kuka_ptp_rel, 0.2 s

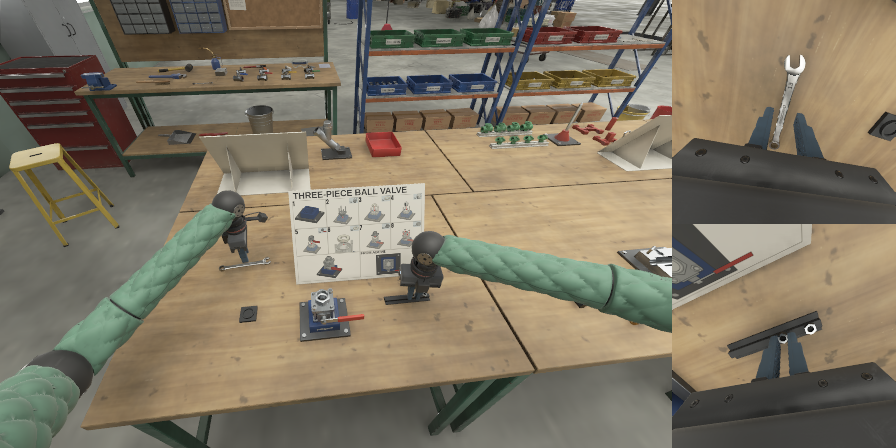R joints 54 53 -81 113 62 -80 -116, 633 -237 26, 0 1 -100, -5 -100 -1, 12. L joints 31 36 -34 96 46 -103 135, 773 303 52, 0 0 -100, -97 -23 0, 30. Torso joints 849. Base. Head 0 42. Camera 147 -1 764, 74 0 -68, 0 -100 0

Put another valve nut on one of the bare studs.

R: PTP_REL {A1 0.09, A2 0.02, A3 0.05, A4 0.12, A5 0.09, A6 -0.13, A7 0.06}
R: GRIP(0.0)
